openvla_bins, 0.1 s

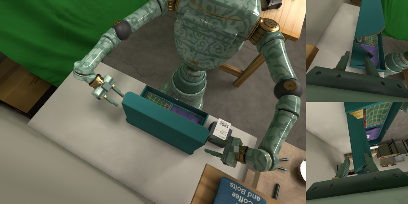R -167 -11 854, 65 60 47, 47 -80 37, 45. L 254 194 780, -70 -7 71, 47 -80 38, 45. Base. Camera 1864, 2 -39 -92

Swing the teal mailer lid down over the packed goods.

133 131 127 128 128 128 103 124 126 129 128 128 128 104 128 128 128
